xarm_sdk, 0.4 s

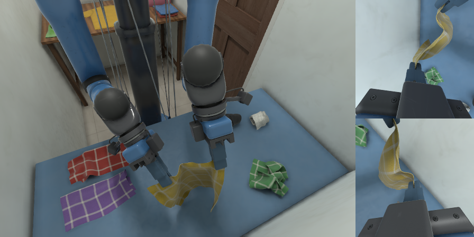R 554 -66 1006, 71 33 -62, 70 -47 54, 2. L 573 61 1060, 54 8 -84, -84 13 -53, 2. Base. Camera 694 -95 1444, -57 22 -79, 33 94 2
right.set_servo_cartesian([554.0, -66.1, 1005.9, 139.0, -34.3, 82.2])
right.set_gripper_position(15)
left.set_servo_cartesian([572.9, 60.6, 1060.4, -147.7, 7.9, -93.6])
left.set_gripper_position(16)
base.move(0.0, 0.0, 0.0)

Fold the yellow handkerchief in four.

right.set_servo_cartesian([566.9, -74.4, 1015.2, 141.7, -22.8, 89.5])
right.set_gripper_position(0)
left.set_servo_cartesian([573.4, 68.8, 1046.7, -147.7, 10.2, -86.6])
left.set_gripper_position(0)
base.move(0.0, -0.1, 0.0)
